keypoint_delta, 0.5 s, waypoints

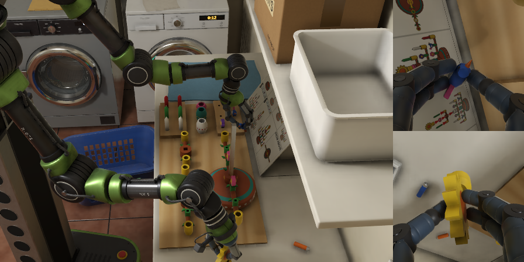R 72 1061 723, 11 99 11, -71 0 71, 11, tips 0 -15 146, 12 11 146, -12 14 146. L 172 1134 1334, 41 87 -27, -82 48 30, 14, tips 0 17 145, 12 -11 146, -12 -16 146. Base. Camera 1233, 0 66 75, 100 0 0

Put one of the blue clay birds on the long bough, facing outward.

R500500500492499508508499492t500522490i500485493m500482492 L511474477481494465440506454t500491497i500509497m500510496 B500500500
